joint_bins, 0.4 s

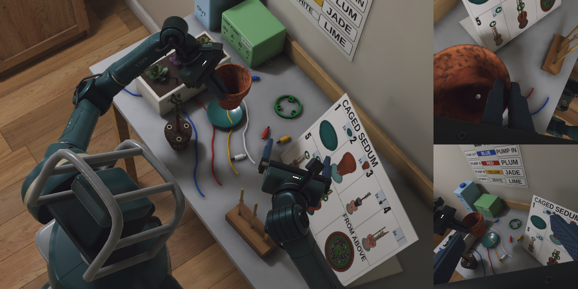R joints 92 44 -34 121 -101 87 44, 431 -119 496, 74 54 -40, 55 -83 -11, 110. L joints 60 41 -24 95 -91 99 -34, 516 203 272, 23 -61 -76, -96 -27 -6, 8. Torso joints 377. Base. Camera -122 -465 1623, 34 36 -87, 76 -65 2

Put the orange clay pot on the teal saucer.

128 128 128 128 128 128 128 255 118 124 120 79 118 111 73 1 128 128 128 128
